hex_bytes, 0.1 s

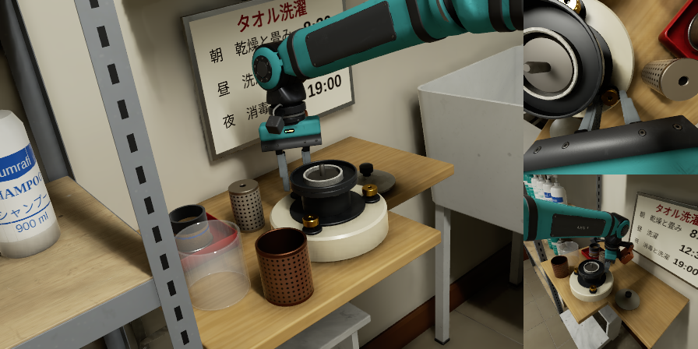R -2 444 953, -1 99 -14, -100 0 7, 31. Camera 518, -6 40 91, 99 16 0

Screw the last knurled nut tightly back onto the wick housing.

8048097FD8667FF557A6C
